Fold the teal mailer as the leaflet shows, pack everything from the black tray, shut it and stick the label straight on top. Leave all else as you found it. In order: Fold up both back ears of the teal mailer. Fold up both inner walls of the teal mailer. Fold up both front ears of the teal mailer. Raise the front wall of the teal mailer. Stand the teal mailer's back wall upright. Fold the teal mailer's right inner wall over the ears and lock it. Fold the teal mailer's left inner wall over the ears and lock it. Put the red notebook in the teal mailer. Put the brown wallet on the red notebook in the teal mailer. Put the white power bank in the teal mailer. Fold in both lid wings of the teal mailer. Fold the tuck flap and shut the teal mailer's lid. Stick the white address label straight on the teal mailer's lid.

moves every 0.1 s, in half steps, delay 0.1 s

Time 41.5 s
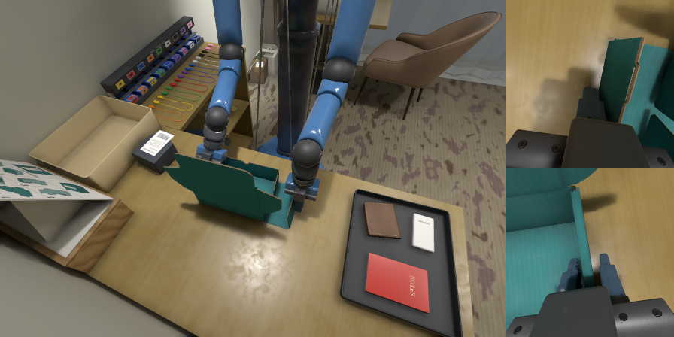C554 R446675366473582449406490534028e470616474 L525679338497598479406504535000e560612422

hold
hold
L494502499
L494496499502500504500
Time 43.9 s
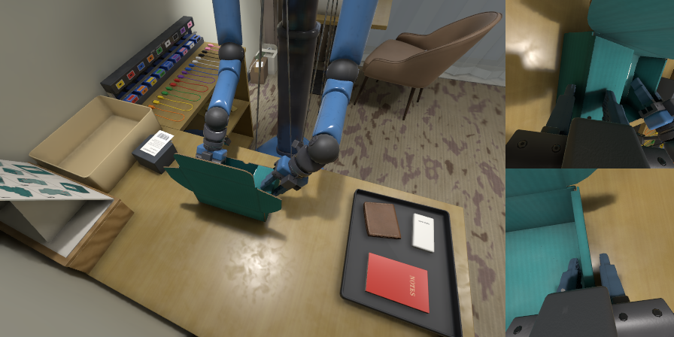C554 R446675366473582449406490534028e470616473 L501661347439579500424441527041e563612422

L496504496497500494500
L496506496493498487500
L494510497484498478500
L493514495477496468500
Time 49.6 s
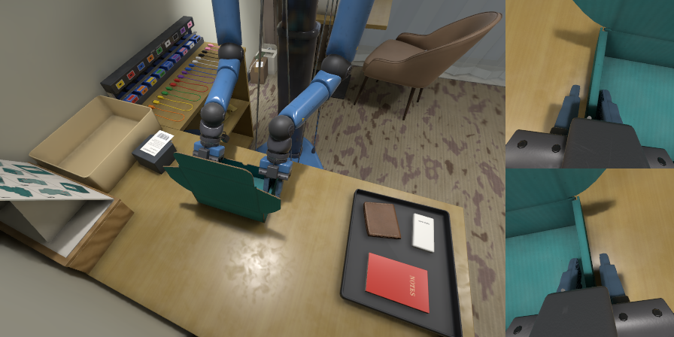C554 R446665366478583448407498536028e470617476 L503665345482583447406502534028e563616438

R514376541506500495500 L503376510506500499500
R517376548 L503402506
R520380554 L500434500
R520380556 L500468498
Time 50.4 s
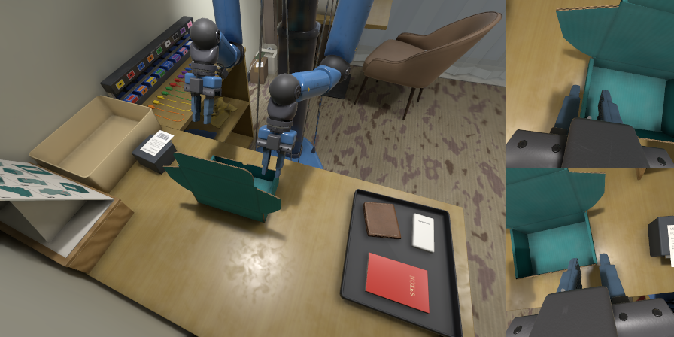C554 R453616386481585450407500536028e471617477 L503639347482585450406500534028e561615435

hold
R500500500
hold
hold
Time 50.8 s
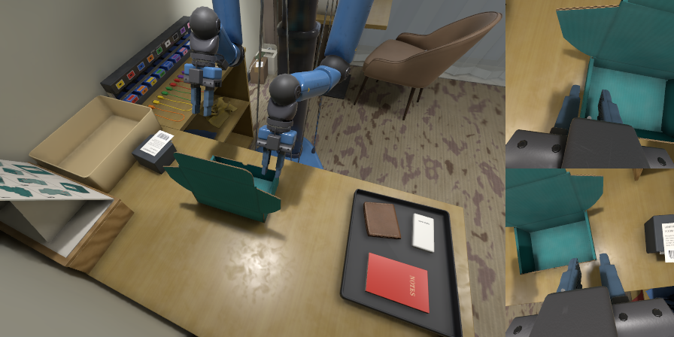C554 R453614387481585451407500537028e471617476 L503639346482585450406500534028e561615435

hold
hold
R502496502
hold
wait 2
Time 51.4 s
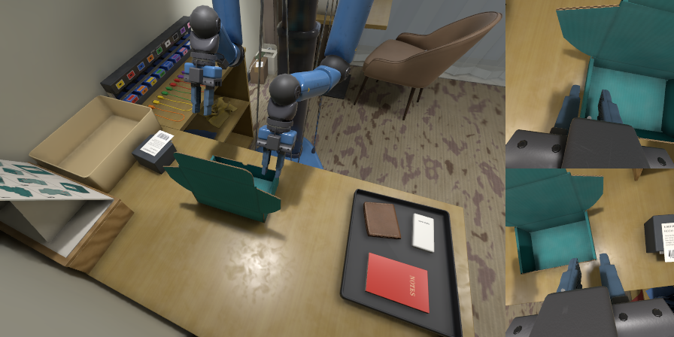C554 R454614387481585451407500537028e471617476 L503639346482585450406500534028e561615435

B500503499
B500510496
B501519492
R506500499 L506500499 B501528488
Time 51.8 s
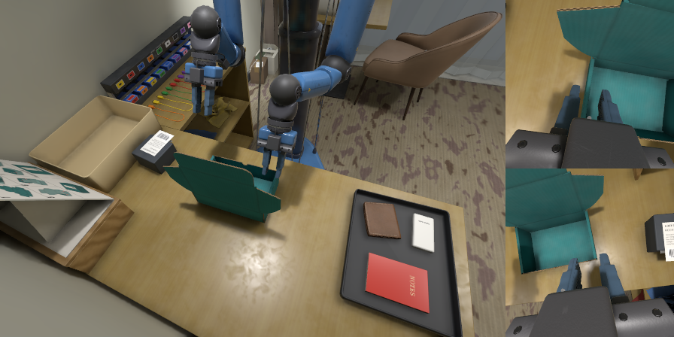C554 R455614387480585451407501538028e474617475 L504639346482585450406501535028e564615433

B502536485
B502543482
B503549479
B503553477
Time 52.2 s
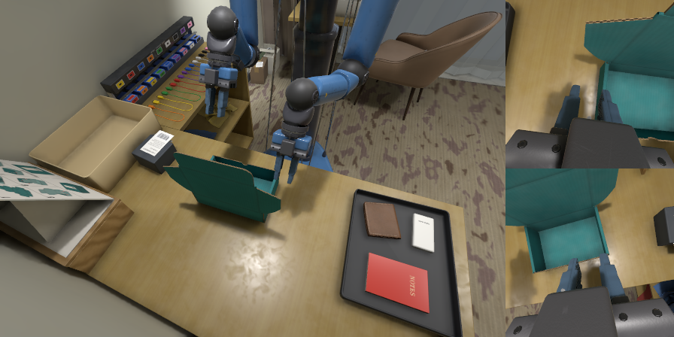C554 R468614384477585452410500543028e491617471 L514639340479585452409500540028e578615424

B504556476
B504558475
B504559474
B504557475
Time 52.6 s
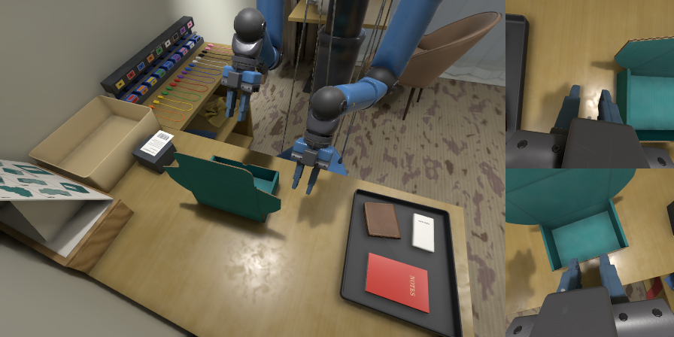C554 R483614378474585454413500550028e513617463 L526639331475585453412500547028e596615410

B503555476
B503551478
B503545480
B502538483
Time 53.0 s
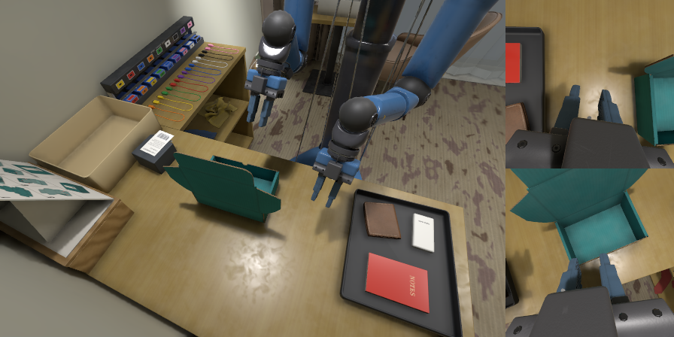C554 R497614372470585456417500555028e532617455 L537639322472585455415500553028e611615396

B501531486
B501524490
B501515494
hold
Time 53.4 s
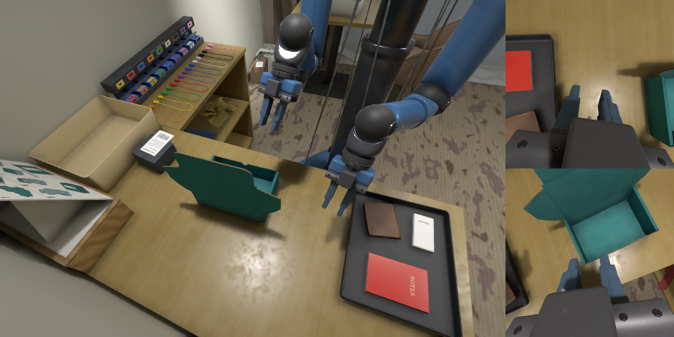C554 R504614368469585457419500558028e541617451 L542639317470585456417500556028e619615389

hold
hold
hold
hold
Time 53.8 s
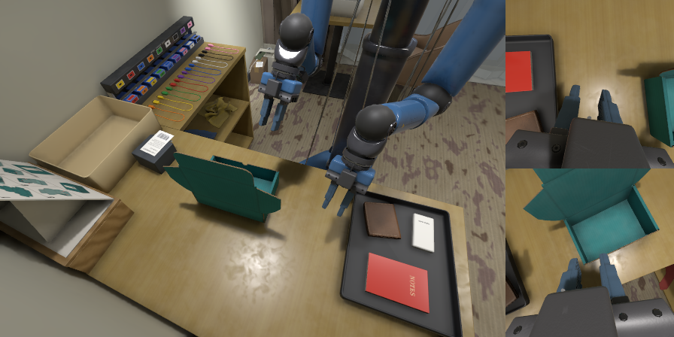C554 R502614369469585457419500558028e541617451 L540639318471585456417500556028e618615389

hold
B500500500
R500506500e500508500 L500508500e500508500
R498520502e500520500 L498520502e500520500
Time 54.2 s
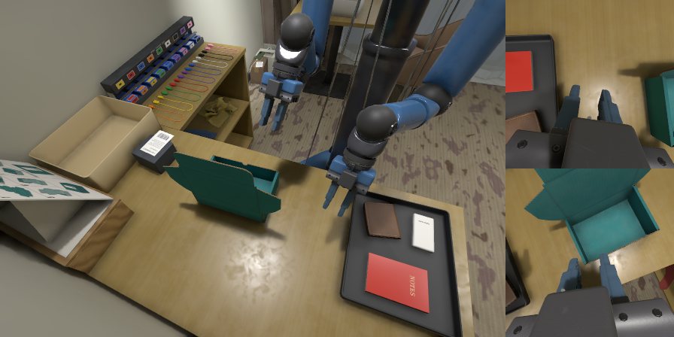C554 R503614369469585457419500558028e541617451 L541640317470585456417500556028e618616389

R498534502e500534500 L498532502e500534500
R500544500e500540504 L500542500e500540500
R500550498e503542508 L502550498e502542502
R502544498e500540504 L502546498e502540502
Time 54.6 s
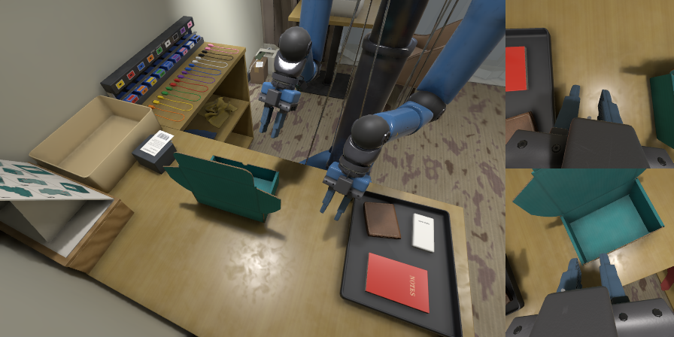C554 R503624369469585457419500558028e542626452 L541649317470585456417500556028e619624389

R502538500e500540500 L500540500e500540500
R500540502e500540502 L498540502e500540500
R498540502e500540502 L498540502e500540500
R498538500e500540498 L500538500e500540500
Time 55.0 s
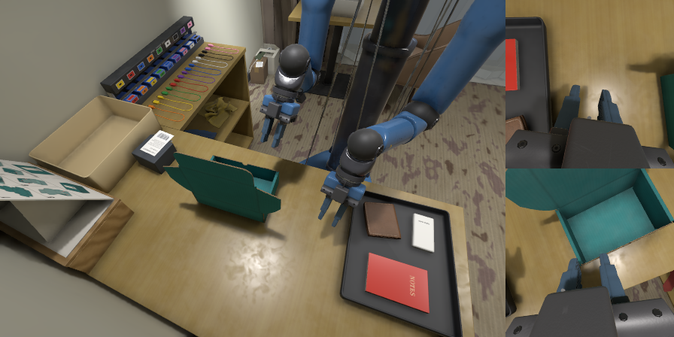C554 R503633369469585457419500558028e542635452 L541659318470585456417500556028e619633390

R500538500e500540498 L502538500e500540500
R502538500e500540498 L502538500e500540500
R502538500e500540498 L500538500e500540500
R500536500e500540496 L500536500e498540498
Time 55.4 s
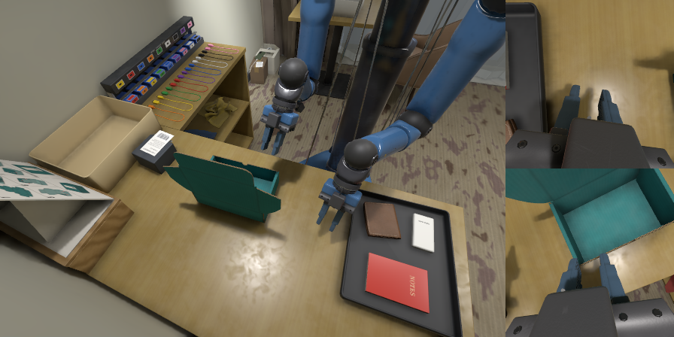C554 R503642369469585457419500558028e542643452 L541667317470585456417500556028e619642389

R500528500e497540490 L500528500e498540498
R500514500e497524492 L500514500e498524498
hold
hold
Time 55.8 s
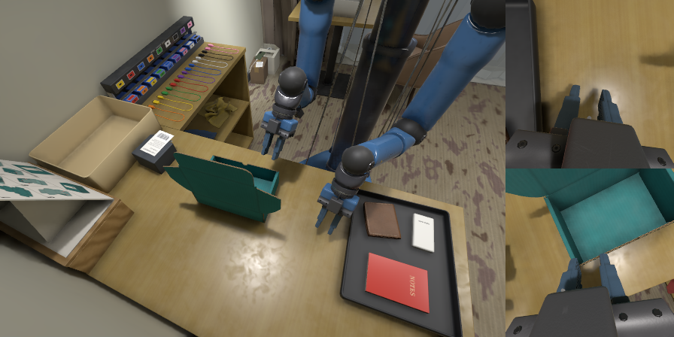C554 R503646369469585457419500558028e541649451 L541671317470585456417500556028e618647389

hold
hold
R502502498500500500471 L500500500500500500472
R509502487500498500500 L506496495
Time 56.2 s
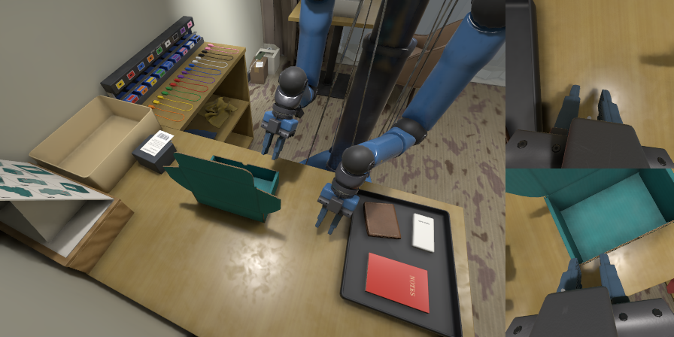C554 R503646369469585457419500558028e541649451 L541671317470585456417500556028e618647389

R521504472502496498500 L513492491502498500500
R542510445502494498500 L526486481504494500500
R560514421502492498500 L541480469506490499500
R572518404504490496500 L571474450508486499500
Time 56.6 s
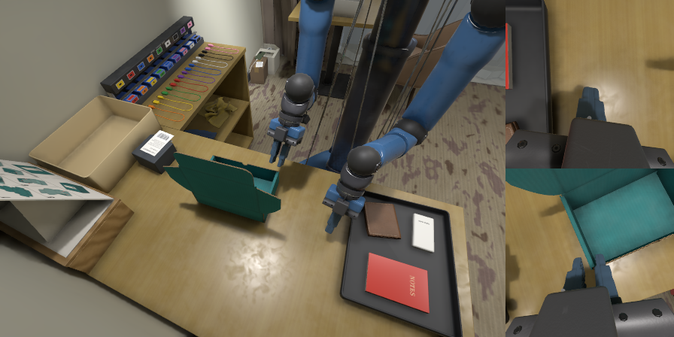C554 R511648357472586457416500555003e541648444 L547668313472586457415499553000e619647387

R579520395504488496500 L597472433510484499500
R581520393504488496500 L611478426510486499500
R583518391504488496500 L613484426508488497500
R583518393504488496500 L613490426506490497500
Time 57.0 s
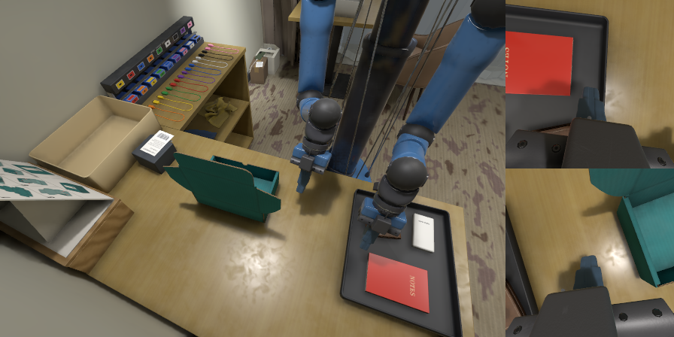C554 R529653333478588458412501547000e544642427 L570663298478589461410496543000e621646381

R581518395504488496500 L613492426506492499500
R579518393501488494500 L611492426504494500500
R581518391501488494500 L609496426504494498500
R581520393504488496500 L601506433504494498500
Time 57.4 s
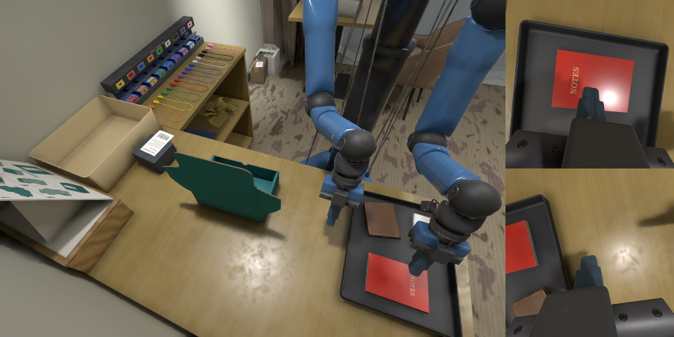C554 R547657310485590459408503540000e550632409 L594662281480591463408495538000e626644371

R579520395504488496500 L586516443
R565528413502490496500 L551524466
R546534437500492496500 L515526490500498500500
R523532467 L498516502
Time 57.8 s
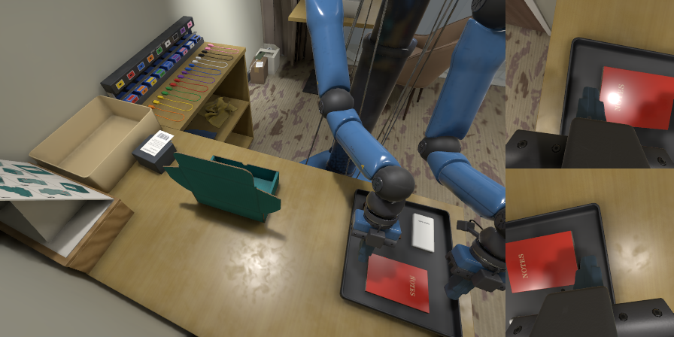C554 R562664289490591460406504532000e556617393 L607667273480591464407494536000e629643367

R505524491
R498514500 L498500502
hold
hold
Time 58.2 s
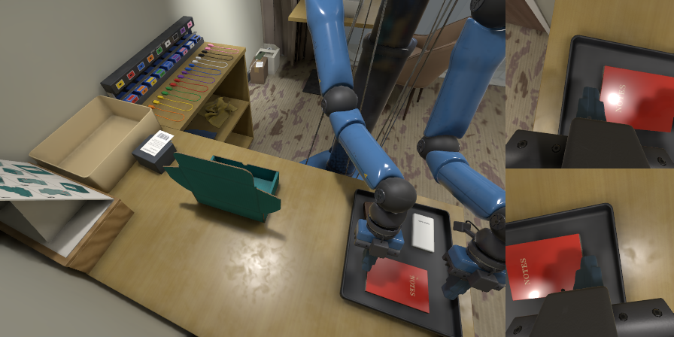C554 R562667289491591460405505532000e556616392 L606667273481591464407495536000e629643368

hold
hold
hold
R498500502 L498498502
R498500502 L498498502
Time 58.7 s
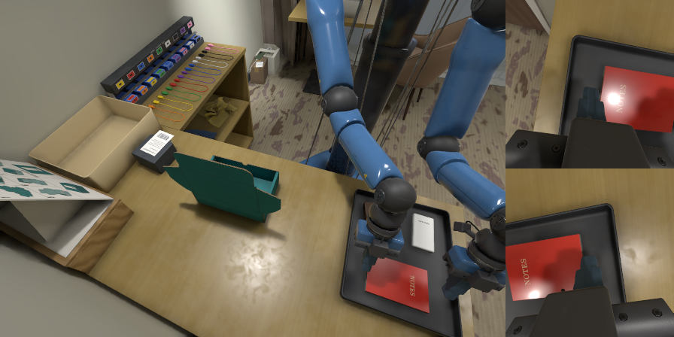C554 R562667289491591460405505532000e556616392 L606667273481591464407495536000e629643368

L498498500
hold
hold
hold
R496504498 L498506500
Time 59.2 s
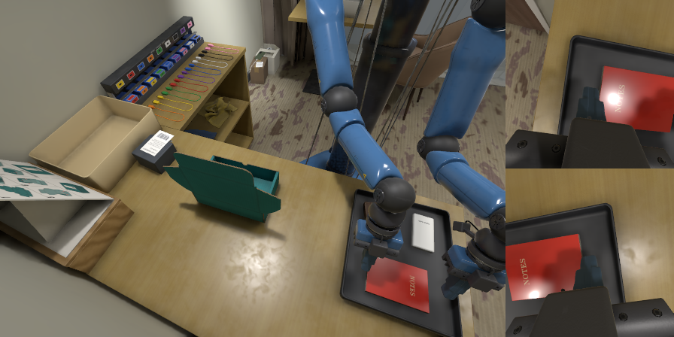C554 R562667289491591460405505532000e556616392 L606667273481591464407495536000e629643368

R494512499 L496514500
R494526499 L494526501
R496536500 L496536500
R498534500 L498534500
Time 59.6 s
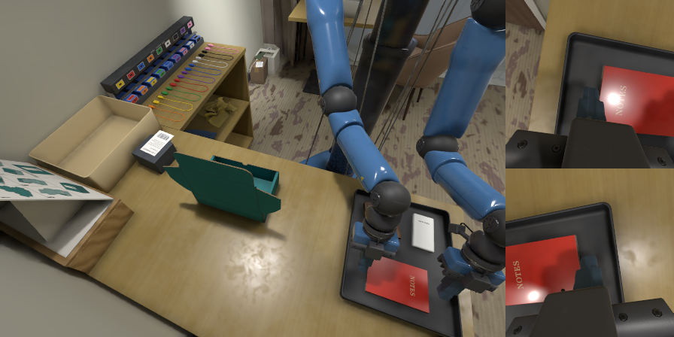C554 R561672289491591460405505532000e555616392 L605673273481591464407495536000e629643369

R500526500 L500526500
R500516500 L500518500
R500508500 L500510502
R502504500 L498502502
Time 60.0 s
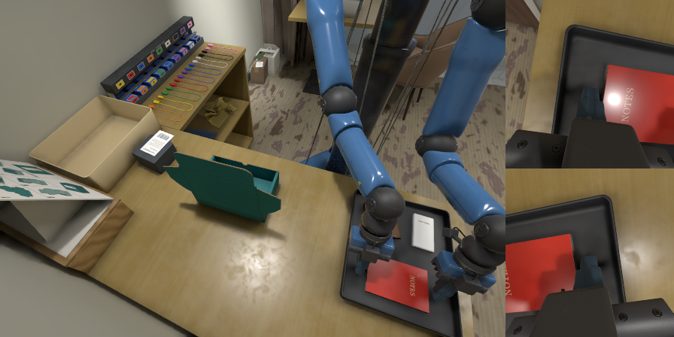C554 R561677289491591460405505532000e555615391 L605677273481591464407495536000e629644370

R506500499 L494500503
R510498497 L488500505
R513498495 L487502505
R512500497 L488500505
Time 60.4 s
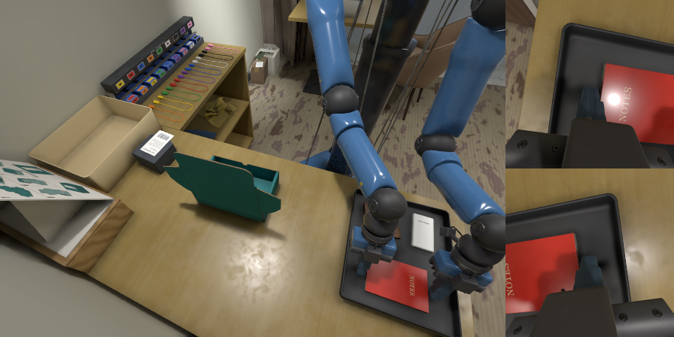C554 R563677288491591460406505532000e556614390 L603677274481591464407495536000e629644371

R508500497 L492500503
L494500501
R504498500 L496500500500500500500
R504492500 L496492500
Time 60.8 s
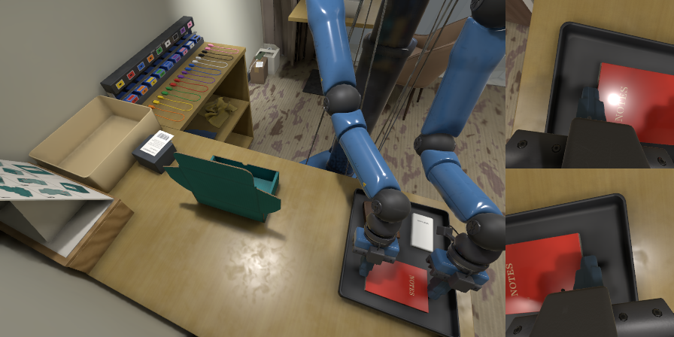C554 R564677288490591460406504533000e557613390 L602677274481591464407495536000e628644371

R504480500 L496482500
R504464500500498498500 L496464500
R504454500 L498454502
R504460500 L498460502
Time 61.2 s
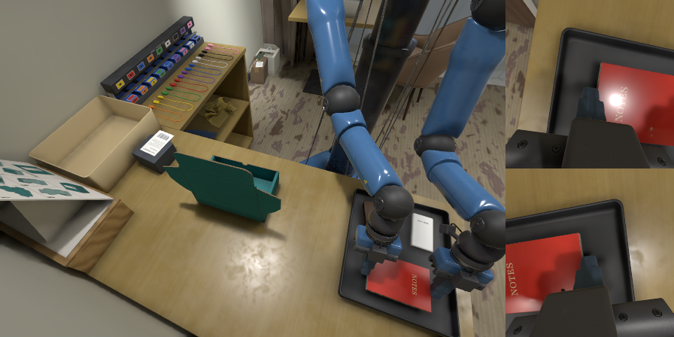C554 R563669288491591460405505532000e556614391 L602670274482591464407496536000e628643370

R504474500 L498474500
R504486500 L496486498
hold
L498496500
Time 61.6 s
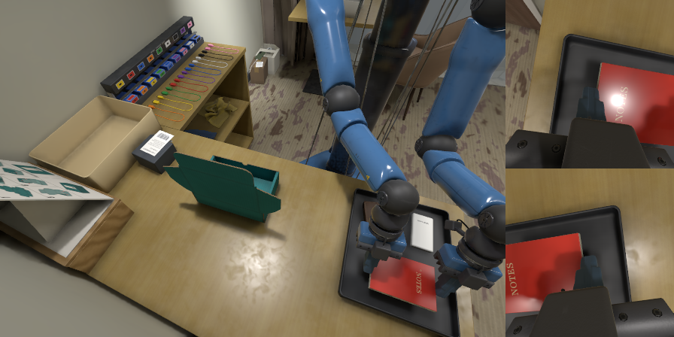C554 R563667288491591460405505532000e556614391 L602668274482591464407496536000e628643368

hold
R506496499 L498496502
R506490499 L498490502
R504480502 L496480502
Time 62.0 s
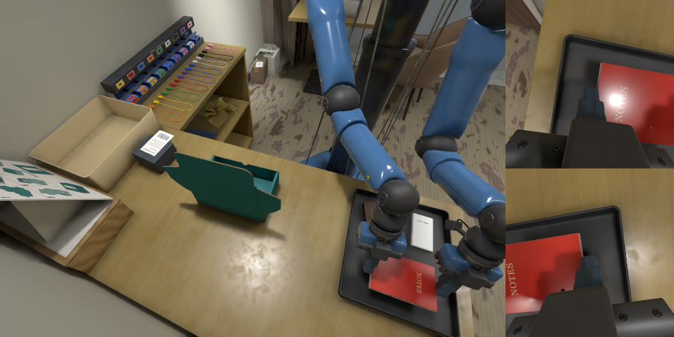C554 R563666288491591460405505532000e556614390 L602667274482591464407496536000e628643368

R499468508 L491468509
R488464521 L482462522
R473474545 L465472546
R457488567 L449488570
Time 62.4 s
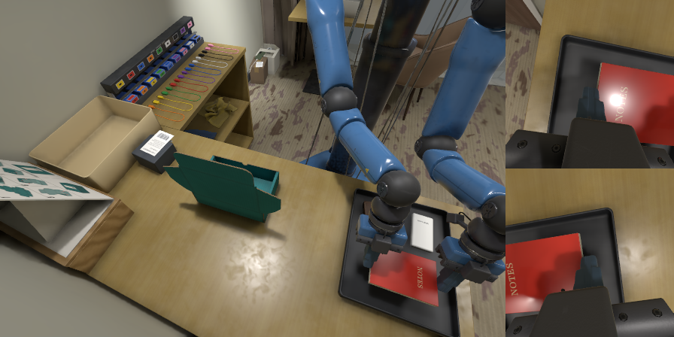C554 R560660293491591460405505532000e554619395 L599661279482591464407496536000e627643370

R446492578 L440492579
R444490576 L436490577
R441492573 L433490573
R439492569 L433490571
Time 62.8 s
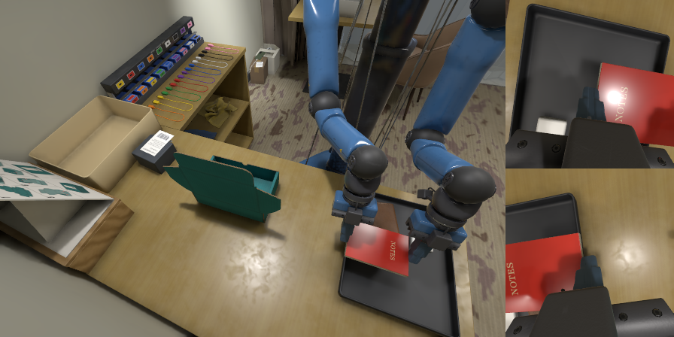C554 R547659310491591460405505532000e548632408 L586659296482591463407496536000e625646380

R437492567 L431490568
R433490566 L427490568
R430490564 L424488564
R428492562 L422490563
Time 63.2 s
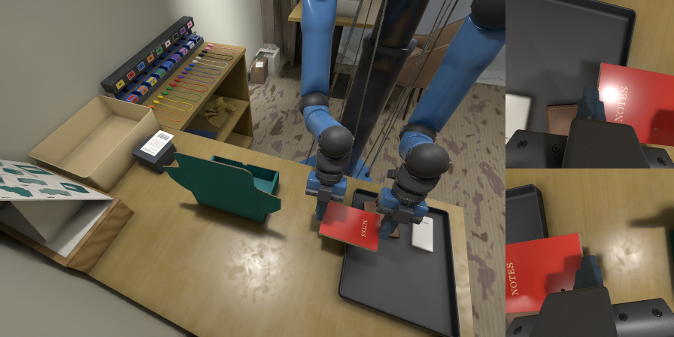C554 R530657326491591460405505532000e542639419 L569657312482591463407496536000e622647385

R428492558 L420490559
R425492554 L420490557
R423494552 L417492553
R421494551 L415492551
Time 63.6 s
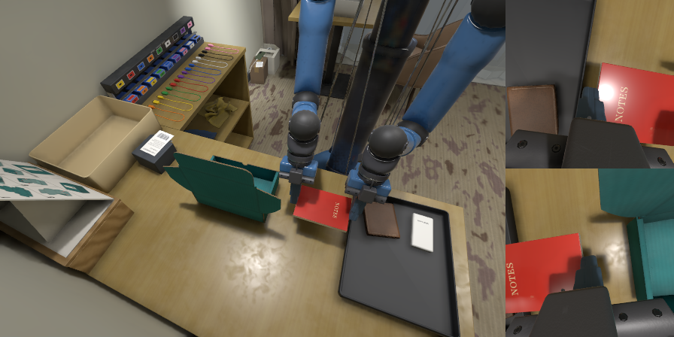C554 R515655336491591460405505532000e537642427 L554656322482591463407496536000e616646386

R419494547 L413492550
R418494545500500500500 L410494546
R416496543 L410494544
R416496539 L410494542
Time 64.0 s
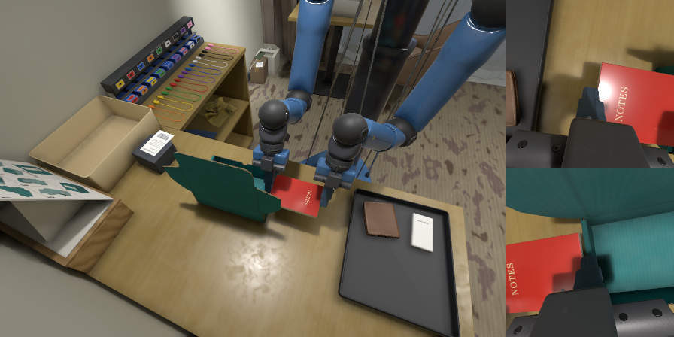C554 R497654346491591460405505532000e531643431 L535655332482591463407496536000e606643386

R415496537 L408494538
R415498535 L407494536
R413498533 L407496534
R413498529 L407496532
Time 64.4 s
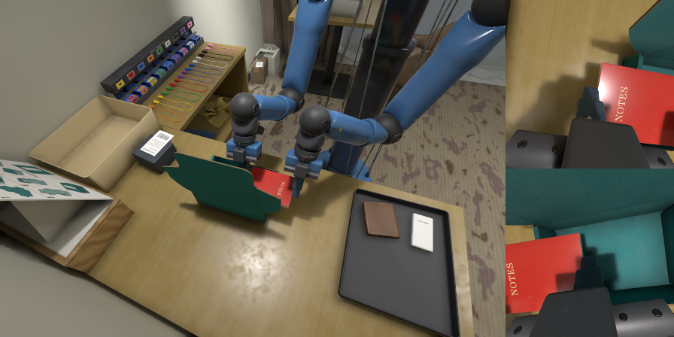C554 R477654354491591460405505532000e523642432 L516655340482591464407496536000e593638386

R412498527 L405496530
R414502527 L406500528
R428520522502500500500 L420518523502502502500
R445540516506500497500 L437536517504502502500
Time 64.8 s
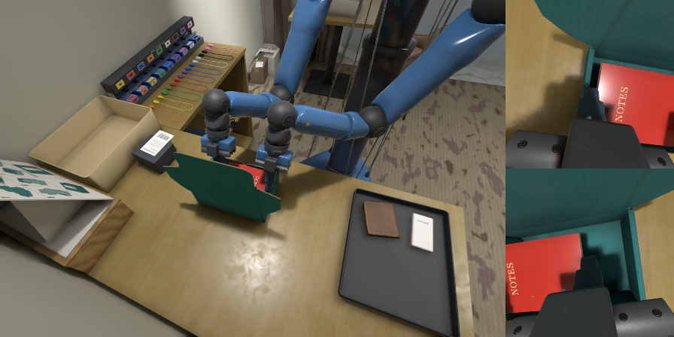C554 R458656359491591460406505532000e515639432 L497657346483592464407497536000e580630387

R471558509508500497500 L465554510508500501500
R492566501508498497500 L486564503508500499500
R504566498508498497500 L498566500508502499500
R506560499508500497500 L498558500508502501500
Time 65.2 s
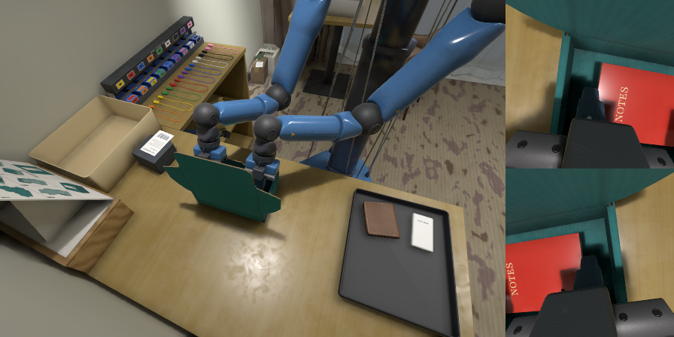C554 R454670360493594466405505532000e514639432 L493670347484594469407496536000e578628386

R504546500506500497500 L498542500506500501500
R504528500 L498526500504500500500
R504514500502500498500 L498514500
R506508499 L498506500502500502500
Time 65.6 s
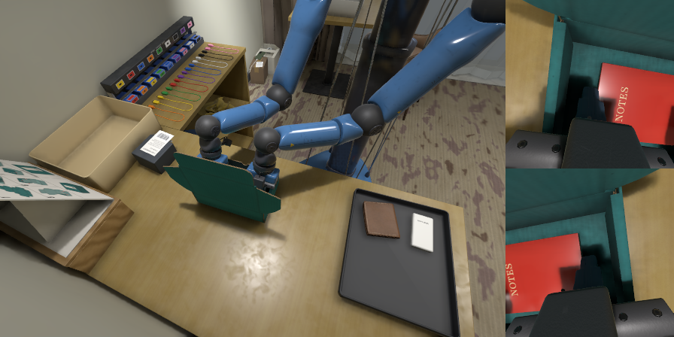C554 R454677361493595469406504533000e514639432 L493677347485595472407496536000e578628385

L498502500
hold
hold
R496502502 L506500497
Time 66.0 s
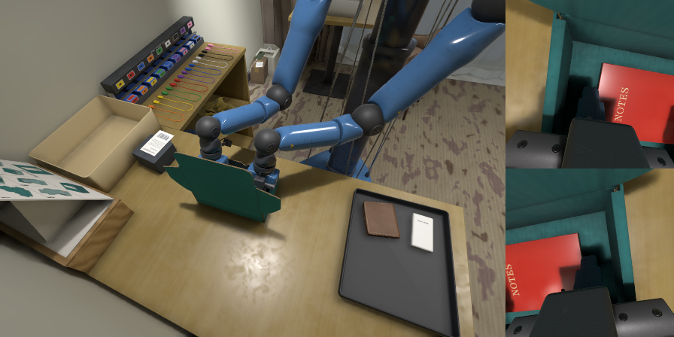C554 R454677361494595469406504533000e514639432 L493677347485595472407496535000e578628385

R488498505 L513496495
R490484503 L512484495
R498464500 L504464498
R500432500 L500432500
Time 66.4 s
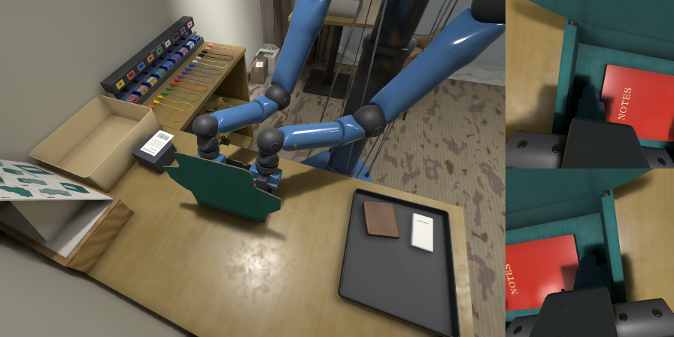C554 R452674361494595469406505533000e512638432 L494674346485595473407495535000e579629385

R506408497 L506406497
R530410477500498500500 L528410483498496502500
R559430453498494498500 L559434466496490502500
R588458438498494498500 L593472452496488502500
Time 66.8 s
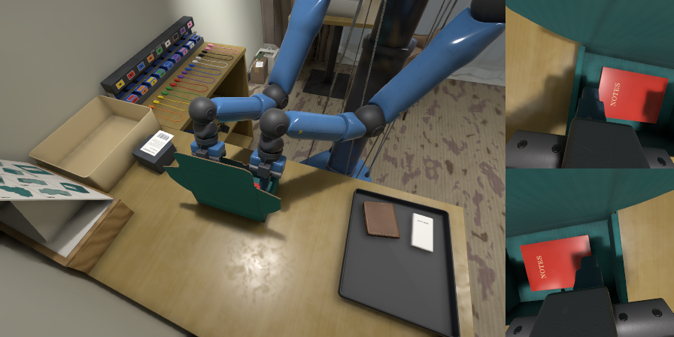C554 R459655356495595468405506531000e511635426 L501656343484594471406494533000e581630383

R607484432498494500500 L617502447496490502500
R622496437496492500500 L629518450496492502500
R625498446496492498500 L630520456496492500500
R626500454496494498500 L631518462496492500500
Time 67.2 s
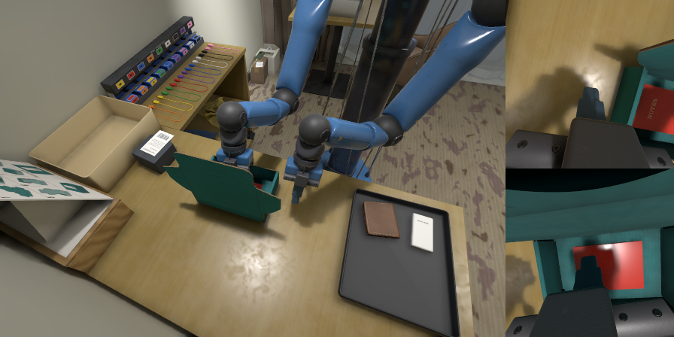C554 R484653342497594466404506526000e522637422 L527657332484593468404492527000e599640383

R629504460496494498500 L633518466496492500500
R631506464498494498500 L634516472496492500500
R631506468498494498500 L636514475496494500500
R632506472496492498500 L639510479498494500500
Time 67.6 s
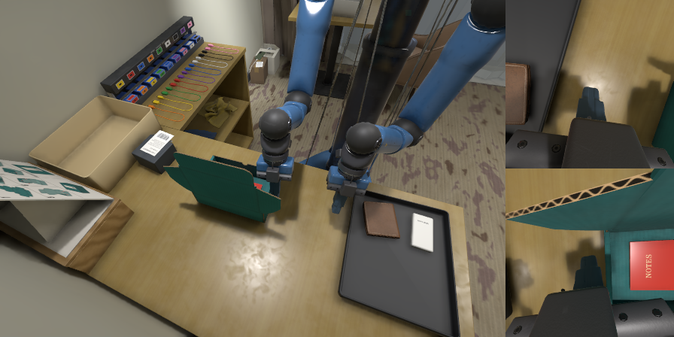C554 R513654334499593464403507522000e533639422 L556660325484592464403492522000e619647389

R634508478496492498500 L637508485498494500500
R633510480496492498500 L636504490496494500500
R633510482496492498500 L634502494496494500500
R633514484498492498500 L621510499498494500500
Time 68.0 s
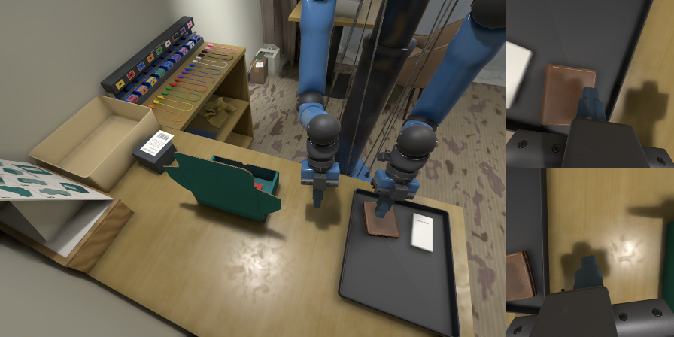C554 R543657329501592461402508515000e544640422 L586661323484591462402491518000e634650401

R629518486496492498500 L599520500
R613528488496490498500 L556528500
R590538492496490498500 L518528500500498500500
R548536497 L502518500
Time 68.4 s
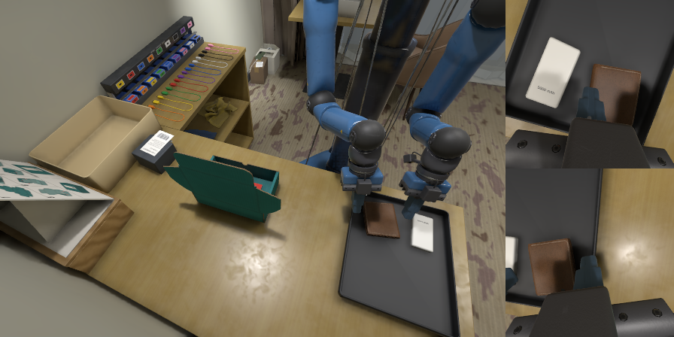C554 R570664326505591459401509508000e552640423 L600667323484591462402490516000e638649410

R514530499498498498500
R500516500
hold
hold
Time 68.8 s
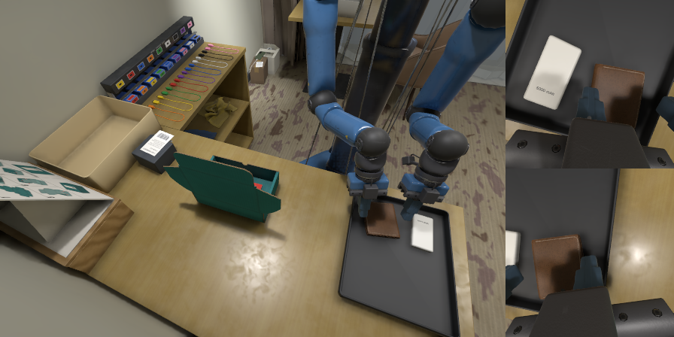C554 R570667326505591458401509508000e553641424 L600667323485591461402490516000e639649411

hold
L500500500
hold
R500502502 L502504500
R504508504500504500500 L506508501500502500500
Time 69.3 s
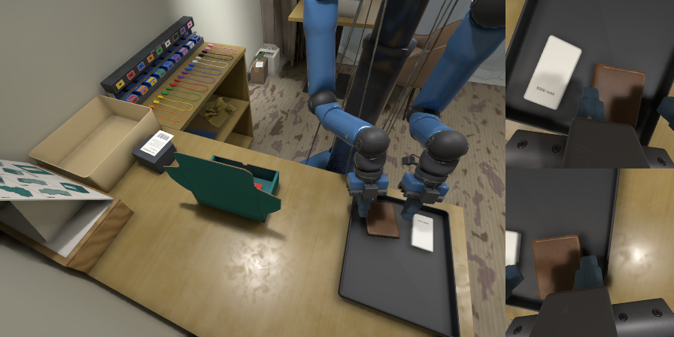C554 R570667326505591458401509508000e553641425 L600667323485591461402490516000e639649411

R507520505 L506518501500504500500
R505532506500504500500 L506532501498504500500
R500536504 L504538502
R500532502 L502532502500502500500
